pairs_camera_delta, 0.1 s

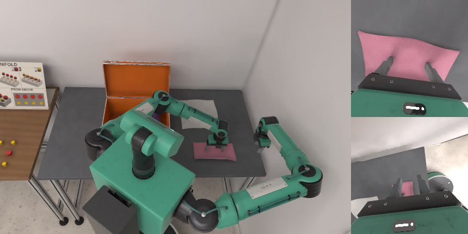R 457 165 1423, 1 63 78, 1 78 -63, 42. L 238 197 1570, -8 64 76, 100 3 8, 89. Base. Camera 1329, 8 -64 -77

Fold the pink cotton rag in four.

R: position x=+0 y=+0 z=+0 | L: position x=+0 y=+2 z=+3 rotation rx=+0.0 ry=+0.0 rz=-0.1 | base forward=+0 left=+0 turn_left=+0.0
